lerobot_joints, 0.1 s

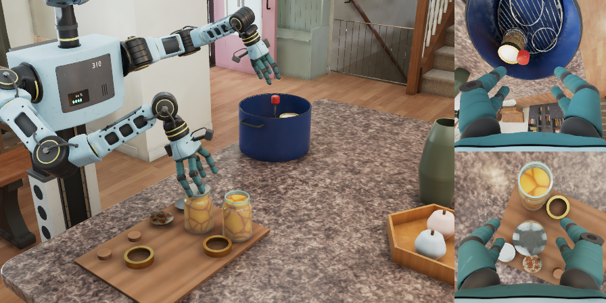R joints 59 8 -49 83 39 -95 116, 583 -2 157, 37 17 -91, 41 -91 0, 92, tips 18 -54 131, 19 54 131, -19 53 131, -19 -53 131. L joints 117 103 -94 111 -108 97 149, 388 566 269, 29 30 -91, -82 57 -8, 73, tips 19 45 131, 19 -44 131, -19 -44 131, -19 45 131. Torso joints 794. Base. Camera 1426 -877 808, -59 69 -42, 76 64 -2
{"right_j1.pos": 58.7, "right_j2.pos": 8.1, "right_j3.pos": -48.7, "right_j4.pos": 82.9, "right_j5.pos": 38.8, "right_j6.pos": -94.5, "right_j7.pos": 116.3, "right_grip.pos": 82, "right_thumb_x.pos": 18.5, "right_thumb_y.pos": -54.1, "right_thumb_z.pos": 131.1, "right_index_x.pos": 18.6, "right_index_y.pos": 53.9, "right_index_z.pos": 131.0, "right_middle_x.pos": -18.6, "right_middle_y.pos": 53.0, "right_middle_z.pos": 131.4, "right_ring_x.pos": -18.6, "right_ring_y.pos": -53.4, "right_ring_z.pos": 131.4, "left_j1.pos": 116.9, "left_j2.pos": 103.4, "left_j3.pos": -93.9, "left_j4.pos": 111.0, "left_j5.pos": -107.9, "left_j6.pos": 97.1, "left_j7.pos": 149.4, "left_grip.pos": 65, "left_thumb_x.pos": 18.7, "left_thumb_y.pos": 44.7, "left_thumb_z.pos": 131.0, "left_index_x.pos": 18.6, "left_index_y.pos": -44.4, "left_index_z.pos": 131.2, "left_middle_x.pos": -18.6, "left_middle_y.pos": -44.4, "left_middle_z.pos": 131.0, "left_ring_x.pos": -18.6, "left_ring_y.pos": 44.9, "left_ring_z.pos": 131.1, "t1.pos": 793.8, "forward.pos": 0.0, "left.pos": 0.0, "turn_left.pos": 0.0}

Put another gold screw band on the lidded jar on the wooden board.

{"right_j1.pos": 58.3, "right_j2.pos": 12.5, "right_j3.pos": -46.7, "right_j4.pos": 87.5, "right_j5.pos": 40.3, "right_j6.pos": -97.2, "right_j7.pos": 118.1, "right_grip.pos": 83, "right_thumb_x.pos": 18.5, "right_thumb_y.pos": -54.4, "right_thumb_z.pos": 130.9, "right_index_x.pos": 18.6, "right_index_y.pos": 54.3, "right_index_z.pos": 130.9, "right_middle_x.pos": -18.6, "right_middle_y.pos": 53.1, "right_middle_z.pos": 131.4, "right_ring_x.pos": -18.6, "right_ring_y.pos": -53.2, "right_ring_z.pos": 131.3, "left_j1.pos": 116.9, "left_j2.pos": 103.4, "left_j3.pos": -93.9, "left_j4.pos": 111.2, "left_j5.pos": -107.9, "left_j6.pos": 97.1, "left_j7.pos": 149.5, "left_grip.pos": 65, "left_thumb_x.pos": 18.7, "left_thumb_y.pos": 45.0, "left_thumb_z.pos": 131.0, "left_index_x.pos": 18.6, "left_index_y.pos": -44.4, "left_index_z.pos": 131.2, "left_middle_x.pos": -18.6, "left_middle_y.pos": -44.3, "left_middle_z.pos": 131.0, "left_ring_x.pos": -18.6, "left_ring_y.pos": 44.8, "left_ring_z.pos": 131.1, "t1.pos": 794.6, "forward.pos": 0.0, "left.pos": 0.0, "turn_left.pos": 0.0}
